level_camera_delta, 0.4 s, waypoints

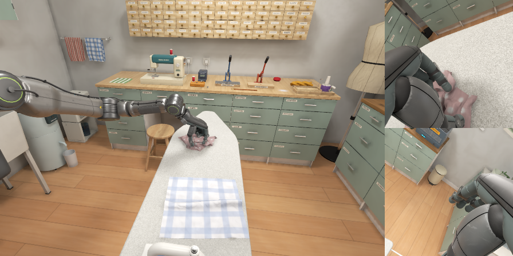R 51 -99 209, 0 100 0, 99 0 -14, 114, tips 18 -13 147, 25 124 148, 5 125 149, -15 125 145, -33 123 122. L 35 555 853, 0 100 0, -94 0 -35, 27, tips 18 -25 148, 18 -88 150, 7 -52 88, -11 -48 78, -25 -46 71. Camera 1469, 0 48 88, 100 -1 0

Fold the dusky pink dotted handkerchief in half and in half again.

R500500500500500500500 L500518500500501500499t500500500i500501500m500500500r500500500l500500500
